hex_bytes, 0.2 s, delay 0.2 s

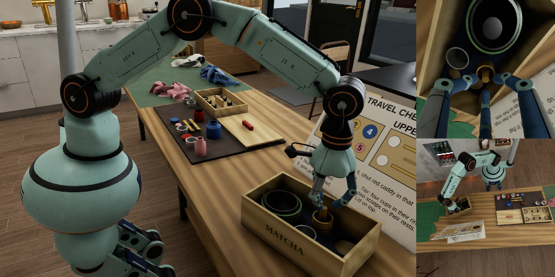R 260 475 575, 0 100 -1, 76 1 64, 32, tips 0 -24 146, 20 12 147, -21 12 147. Base. Camera 583, -1 47 88, 100 2 0

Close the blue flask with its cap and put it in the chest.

81B8017BF80080080FBC88007AC7FE83F8258007BC8257FF800800800
